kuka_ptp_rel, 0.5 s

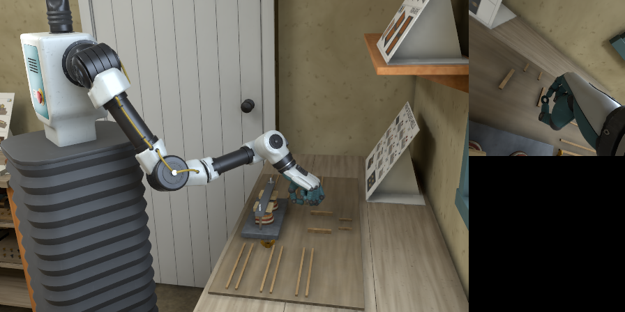R joints 16 21 80 -9 -73 54, 494 -463 884, 0 0 -100, 58 -81 0, 7, tips 18 31 106, 18 61 108, 7 44 68, -10 41 60, -21 41 54. Torso joints 440. Base. Camera -416 -1361 1486, 55 77 -32, 80 -60 -4

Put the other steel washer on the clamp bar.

PTP_REL {A1 -24.66, A2 17.37, A3 31.02, A4 19.60, A5 1.60, A6 -5.36}
GRIP(0.0)
SET_thumb({thumb_x 0.0, thumb_y 1.9, thumb_z 0.1})
SET_index({index_x 1.1, index_y -2.3, index_z -1.7})
SET_middle({middle_x 0.0, middle_y 0.0, middle_z -4.1})
SET_ring({ring_x -0.9, ring_y 1.1, ring_z -1.9})
SET_little({little_x -0.4, little_y -0.1, little_z -2.1})
